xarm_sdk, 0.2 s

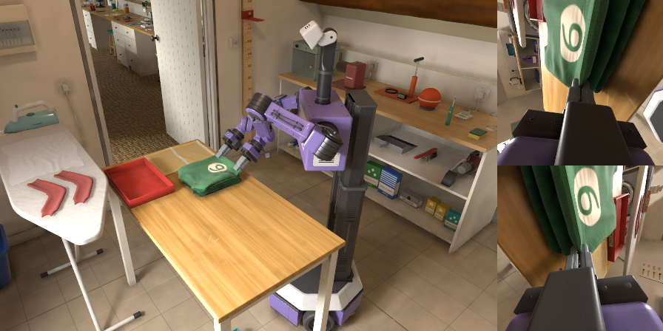R 506 -119 867, 63 48 -61, 49 37 79, 8. L 415 2 868, 63 47 -61, -49 -37 -79, 7. Base. Camera 365 1509 1763, 0 -86 -50, -100 0 0
right.set_servo_cartesian([505.6, -119.2, 867.1, 127.8, -0.1, 127.0])
right.set_gripper_position(68)
left.set_servo_cartesian([414.6, 1.7, 867.7, -127.9, 0.0, -53.2])
left.set_gripper_position(61)
base.move(0.0, 0.0, 0.0)

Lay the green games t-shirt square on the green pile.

right.set_servo_cartesian([505.9, -120.4, 869.5, 127.8, -0.1, 127.0])
right.set_gripper_position(168)
left.set_servo_cartesian([413.5, 2.4, 870.1, -127.8, 0.0, -53.1])
left.set_gripper_position(174)
